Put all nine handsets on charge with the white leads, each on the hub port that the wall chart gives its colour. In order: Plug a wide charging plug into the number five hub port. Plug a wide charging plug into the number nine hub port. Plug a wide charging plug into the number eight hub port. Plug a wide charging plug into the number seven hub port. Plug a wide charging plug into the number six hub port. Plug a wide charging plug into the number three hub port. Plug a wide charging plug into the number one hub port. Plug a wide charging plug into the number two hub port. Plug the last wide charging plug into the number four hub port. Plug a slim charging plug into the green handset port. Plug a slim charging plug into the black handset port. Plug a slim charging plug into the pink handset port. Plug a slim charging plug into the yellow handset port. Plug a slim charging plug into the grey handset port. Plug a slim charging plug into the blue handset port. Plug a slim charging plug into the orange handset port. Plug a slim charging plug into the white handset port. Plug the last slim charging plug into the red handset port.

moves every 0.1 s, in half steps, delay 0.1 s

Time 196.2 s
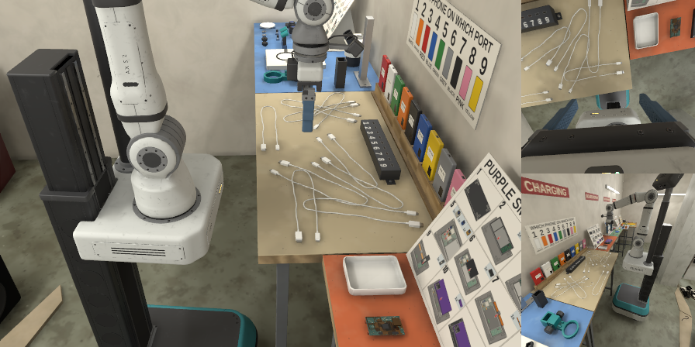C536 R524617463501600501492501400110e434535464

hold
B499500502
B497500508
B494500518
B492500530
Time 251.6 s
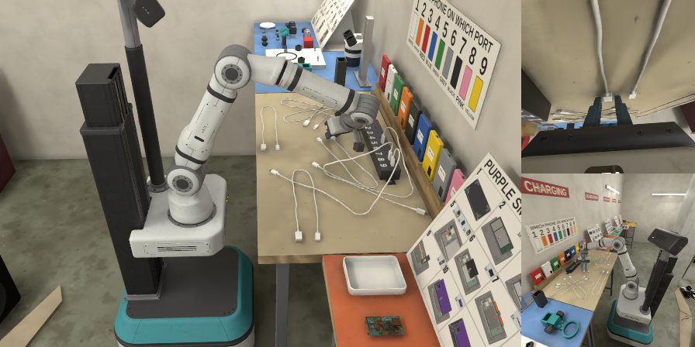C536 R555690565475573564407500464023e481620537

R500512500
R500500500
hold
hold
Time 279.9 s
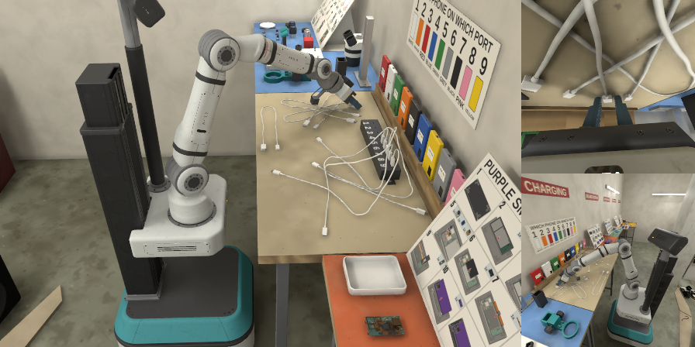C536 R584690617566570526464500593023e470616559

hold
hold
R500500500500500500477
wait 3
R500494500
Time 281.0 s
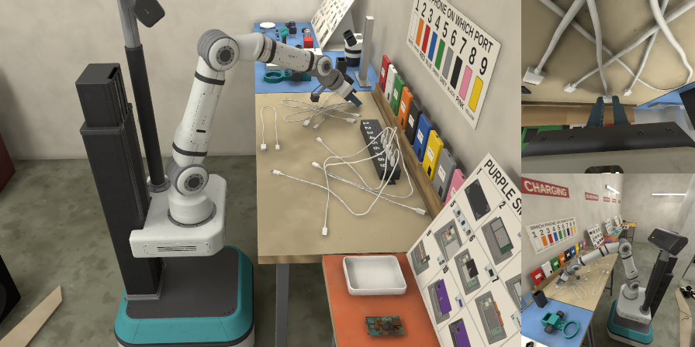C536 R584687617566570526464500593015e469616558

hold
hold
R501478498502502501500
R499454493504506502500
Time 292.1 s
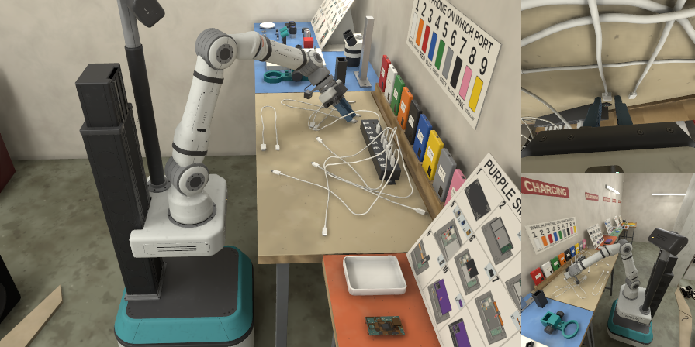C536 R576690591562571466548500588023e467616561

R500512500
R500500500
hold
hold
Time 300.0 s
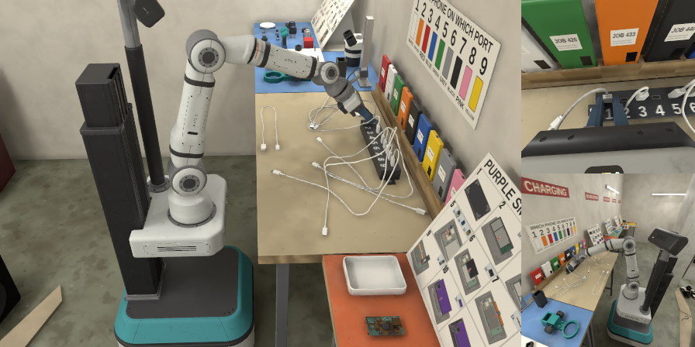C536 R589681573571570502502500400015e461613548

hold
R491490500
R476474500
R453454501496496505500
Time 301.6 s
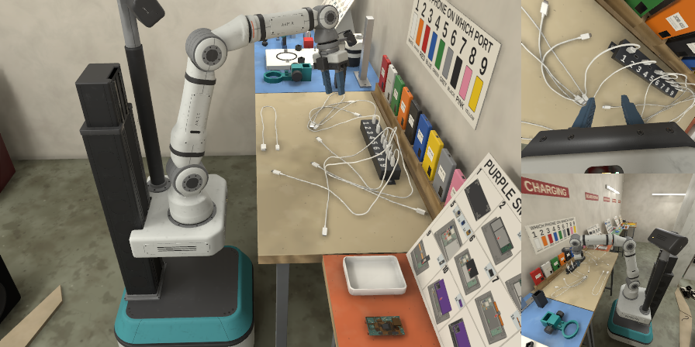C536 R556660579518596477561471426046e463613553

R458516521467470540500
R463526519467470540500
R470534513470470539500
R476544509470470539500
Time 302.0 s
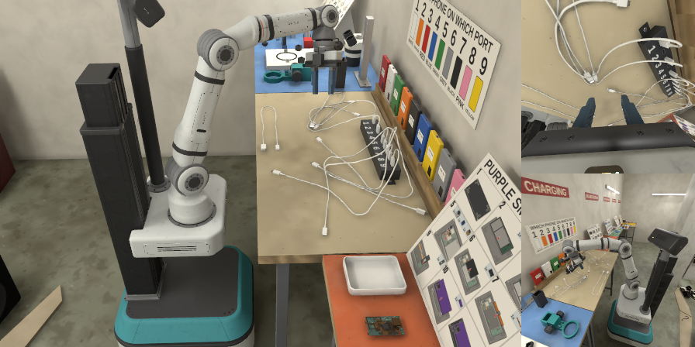C536 R547663583498590456583477450046e469617561

R481552504470470539500
R484564502471474535500
R488572497476480529500
R495568498486486518500
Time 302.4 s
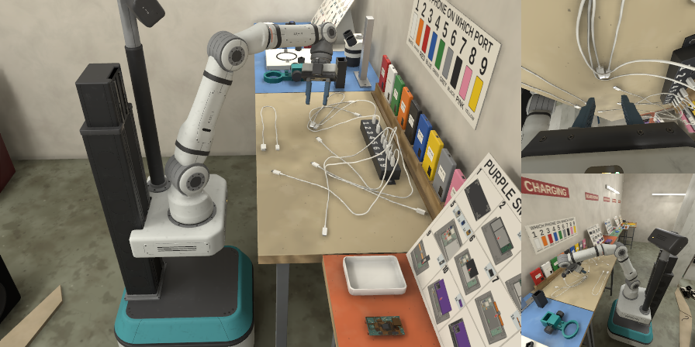C536 R543675584487575436596493473046e476621568

R498552499494494508500
R498530499
R498514499500500500500
hold
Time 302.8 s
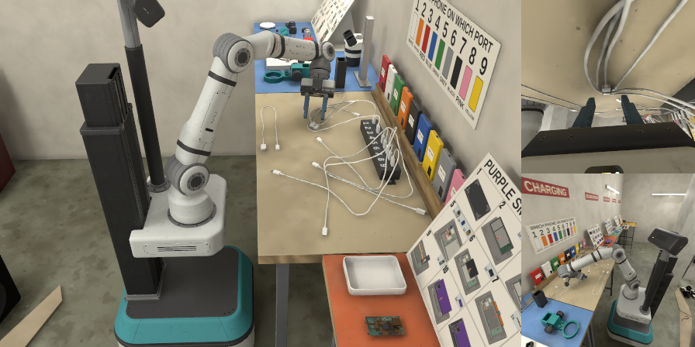C536 R542686584485569430598500479046e479623571

R500498500
R500498500500500500480
R502492510503500499500
R508480527508502497500
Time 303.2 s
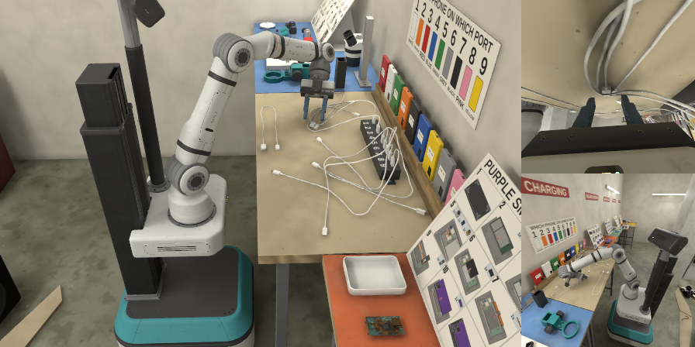C536 R542686584485569429598500479043e479623571

R514476548523504493500
R521480562541506487500
R524484565553508484500
R527492567557508484500
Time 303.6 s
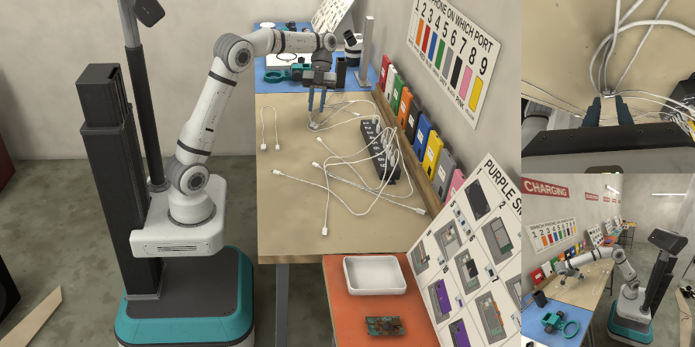C536 R544682593487581442597499477026e479623572

R527498567560508483500
R528504569561508481500
R528510569556508483500
R527518571548508486500
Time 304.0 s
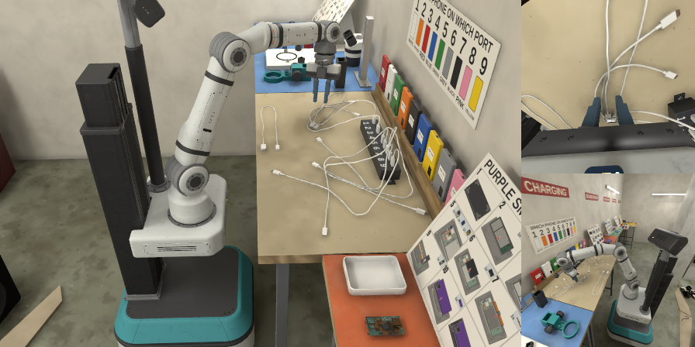C536 R551682610497599487595499469026e475620566

R523526561533506490500
R515530540518502495500
R506524520
R500512509
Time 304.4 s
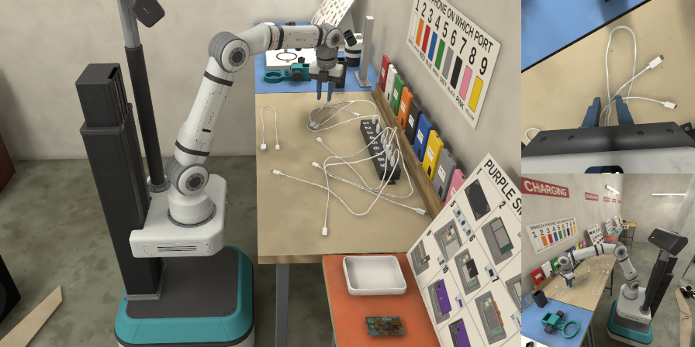C536 R555686620502600506594500466026e476620566

hold
hold
R501498498500500500487
R502500501
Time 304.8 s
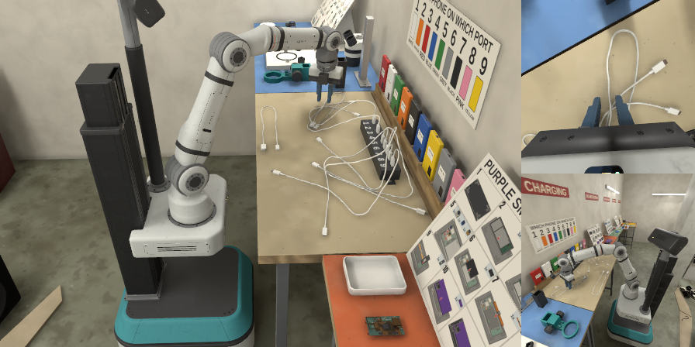C536 R555688621502600507594500466026e476621566

R504504506
R505506509
R505506509
R506506507
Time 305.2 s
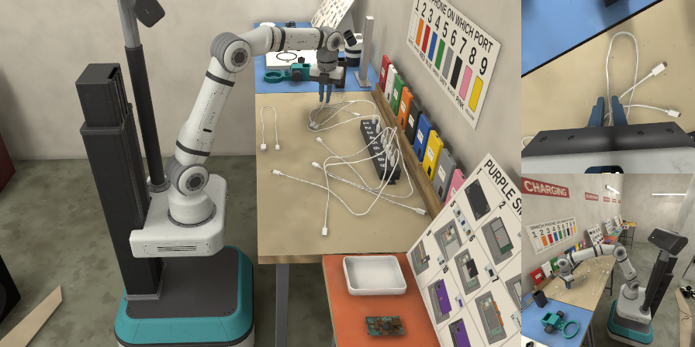C536 R556689622502600506594500466013e478621567

R505508509
R503508508
R502508505
R500508500
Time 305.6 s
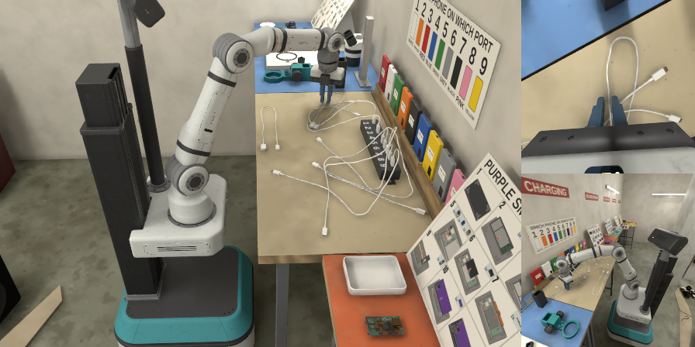C536 R556690624502600506594500466013e479622568

R500510500
R500510500
R500512500
R500500500500500500487
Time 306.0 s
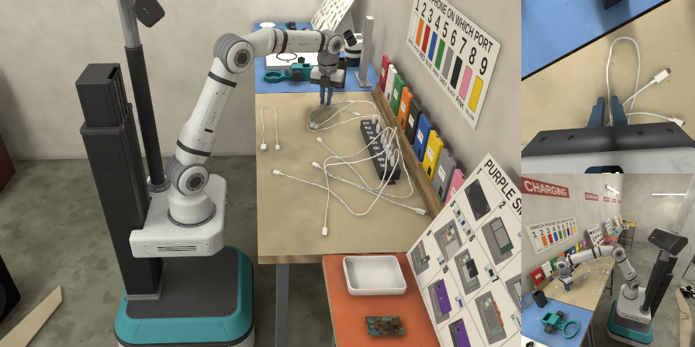C536 R557692624502600507594500466013e479622569

hold
hold
hold
hold
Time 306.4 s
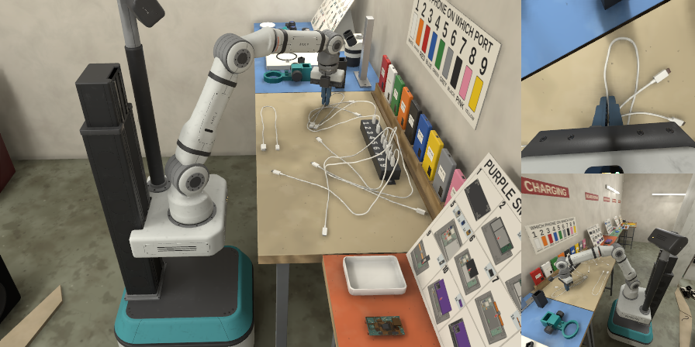C536 R557692624502600506594500466002e479622569

hold
R501486507
R505474513
R504478511
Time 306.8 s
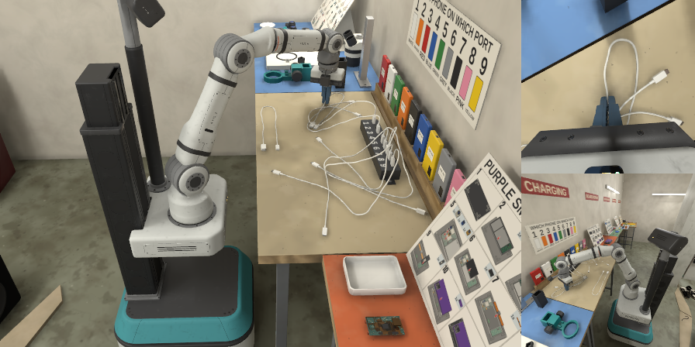C536 R557690625502600506594500466002e479623569

hold
hold
hold
hold
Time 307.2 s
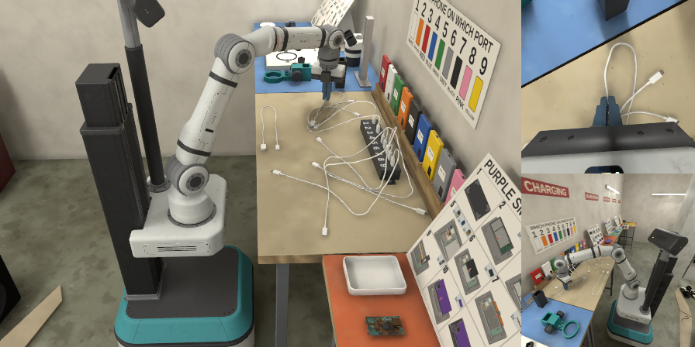C536 R557688626502600506594500466002e480623570

R501498503
R510490513
R522484525500502500500
R531490538500512500500
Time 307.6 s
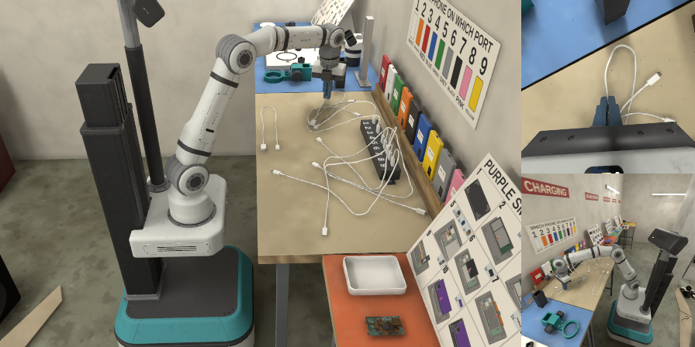C536 R559687628502600506594500466002e481624570

R534504541500520500500
R531520538500516500500
R522528529
R512520516
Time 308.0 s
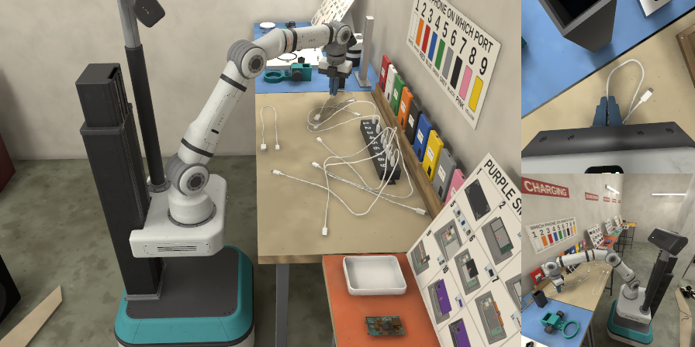C536 R565689636502600506590501457002e488630577

hold
hold
hold
R500500500500500500511
hold
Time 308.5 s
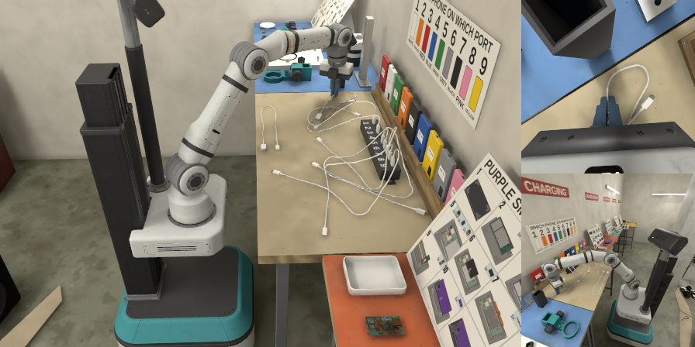C536 R566690637503600506590500457002e490632579

hold
hold
R498494499500500500509
R498474499
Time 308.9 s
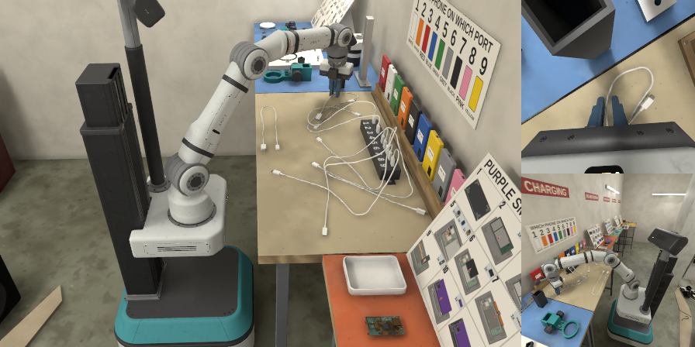C536 R566690637503600506590500457013e490632579

R500456500
R500468500
R500488500
hold
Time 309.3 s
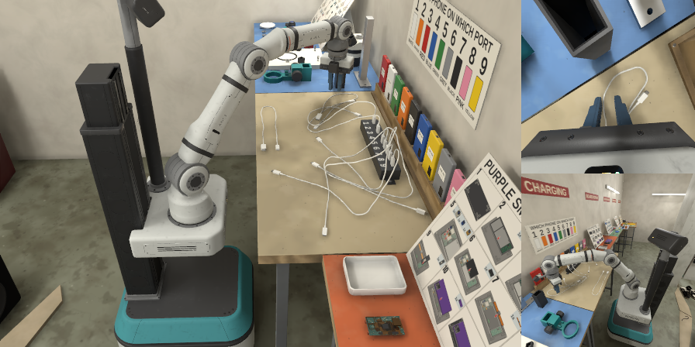C536 R566684637503600506590500457022e490632579

R500500500
R500498500500500500524
R499480497
R496458494498498499500
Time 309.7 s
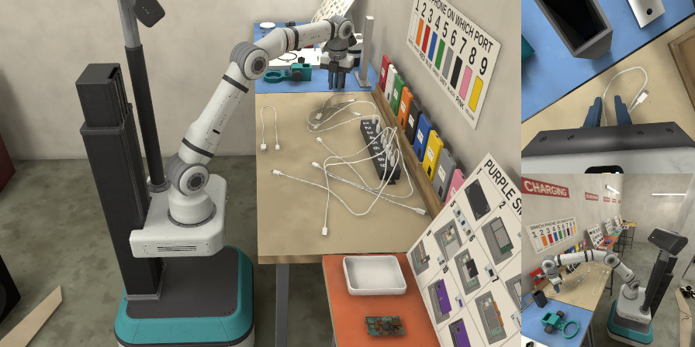C536 R566684637502600506590500457022e490632579

R487436475492496503500
R477424453483492508500
R464436423472488514500
R451460404460486517500
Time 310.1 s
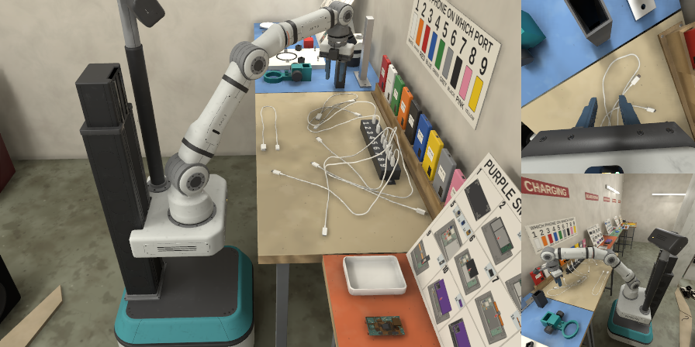C536 R563670630499600498592500461043e490632578

R449486398452486518500
R453506405448488518500
R459526414446488518500
R463540426448490518500
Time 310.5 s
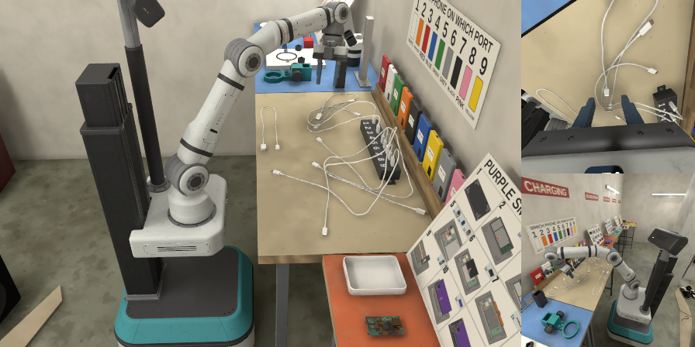C536 R553668609489593464595500470046e486629576

R471556443459492514500
R482566461470494509500
R490556478
R497542492495500502500
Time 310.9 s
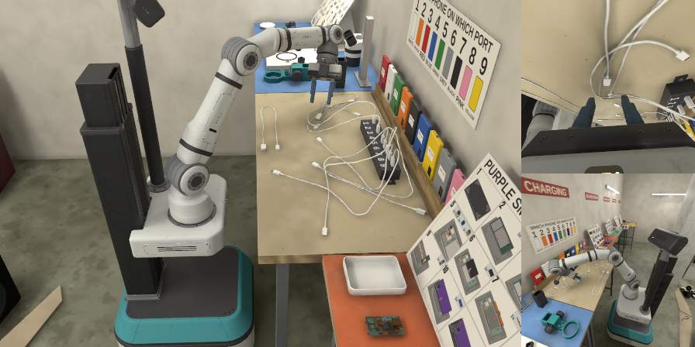C536 R548680598484578440597500475046e484628576

R499522497
hold
hold
hold
